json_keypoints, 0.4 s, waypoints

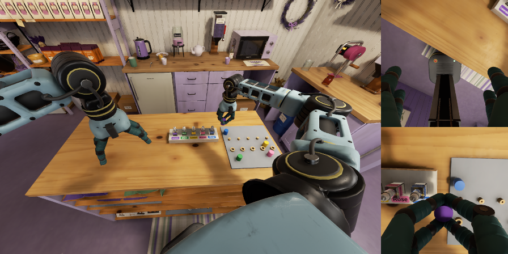R 444 -478 143, 0 -1 -100, -48 -88 1, 0, tips 19 -5 131, 19 6 132, -19 4 131, -19 -7 130. L 409 8 313, 0 0 -100, 0 -100 0, 112, tips 19 66 131, 19 -66 131, -19 -66 131, -19 66 131. Head -33 47. Camera 112 -38 637, 57 -37 -73, -54 -84 0
{"right": {"points": [443.4, -477.2, 263.2, 448.4, -469.2, 143.1, 438.9, -486.8, 143.2], "thumb": [19.2, -5.4, 130.8], "index": [18.6, 5.5, 131.6], "middle": [-18.6, 4.3, 130.6], "ring": [-18.6, -7.1, 130.4]}, "left": {"points": [408.8, 7.7, 432.8, 409.1, -58.0, 312.7, 409.1, 73.7, 312.8], "thumb": [18.6, 66.1, 131.0], "index": [18.6, -66.1, 131.0], "middle": [-18.6, -66.1, 131.0], "ring": [-18.6, 66.1, 131.0]}, "head": [-0.575, 0.821]}

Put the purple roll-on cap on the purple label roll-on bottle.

{"right": {"points": [523.3, -340.2, 284.0, 524.3, -330.4, 164.0, 524.5, -350.4, 164.0], "thumb": [18.9, 5.5, 125.8], "index": [18.6, -12.3, 122.6], "middle": [-18.6, -11.4, 122.6], "ring": [-18.6, 6.9, 123.4]}, "left": {"points": [408.4, 7.9, 432.9, 408.9, -57.8, 312.8, 408.6, 73.9, 313.0]}}
